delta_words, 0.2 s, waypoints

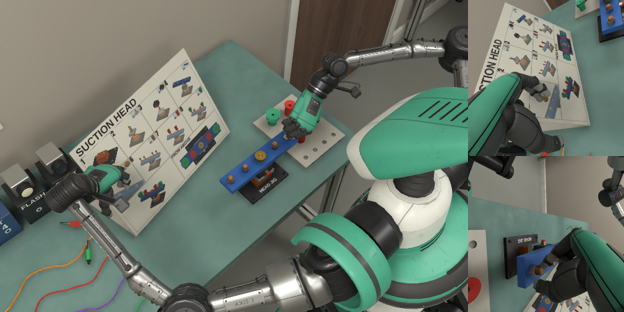R 138 1124 831, -56 82 9, -11 3 -99, 9, tips 15 26 125, 16 56 126, 7 44 64, -10 42 57, -22 41 52. L -280 1047 588, 0 100 1, -29 0 -96, 65, tips 15 -7 125, 24 -87 126, 7 -87 125, -10 -41 66, -21 -39 59. Base. Camera 2099, 0 83 56, 100 1 0

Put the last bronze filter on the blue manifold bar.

R right 0 open 9t500499500i499514498m500498505r500499503l500499502 L right 0 open 1t500500500i500500500m500500500l500500500
